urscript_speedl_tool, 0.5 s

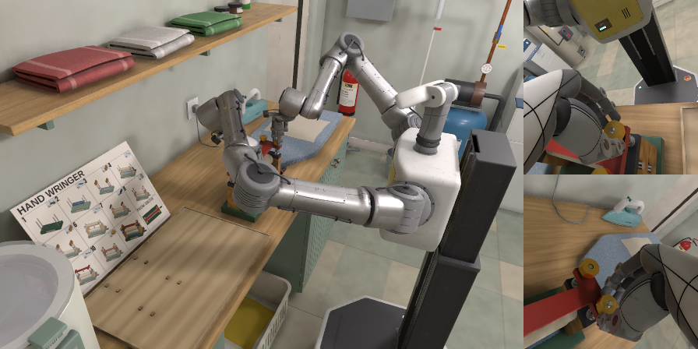R 80 691 1311, 1 100 0, -16 0 99, 21, tips 16 32 134, 26 70 136, 6 69 135, -11 47 60. L -28 691 1085, 0 100 0, -99 0 -16, 22, tips 15 -32 134, 26 -71 135, 6 -69 135, -12 -47 60. Base. Camera 1747, 1 54 84, 100 -3 0

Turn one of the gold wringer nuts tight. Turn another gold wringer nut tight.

speedl(in_tool([0.000, -0.001, 0.000, 0.01, 0.01, -1.68]), a=5) # right
rq_move(181) # right
set_thumb([-0.003, -0.010, 0.000]) # right
set_index([0.000, 0.009, 0.000]) # right
set_middle([-0.001, 0.010, 0.000]) # right
set_ring([0.000, 0.000, 0.000]) # right
speedl(in_tool([0.001, -0.001, 0.001, 0.00, 0.00, -1.68]), a=5) # left
rq_move(182) # left
set_thumb([-0.002, 0.007, 0.000]) # left
set_index([0.000, -0.008, 0.000]) # left
set_middle([0.000, -0.011, 0.000]) # left
set_ring([0.000, 0.000, 0.000]) # left
set_base([0.000, 0.000, 0.000])
